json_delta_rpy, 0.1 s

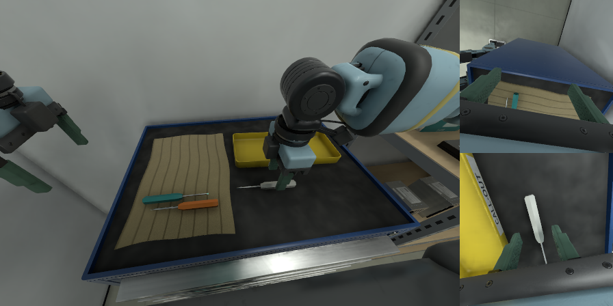R 397 -153 51, -1 0 -100, -100 4 1, 50. L 433 288 131, 1 0 -100, 100 -2 1, 110. Base. Camera 193 -10 355, 69 -9 -72, -13 -99 0

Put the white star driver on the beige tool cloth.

{"right": {"position": {"x": 0.0, "y": -0.1, "z": -10.0}, "grip": 0.30}}
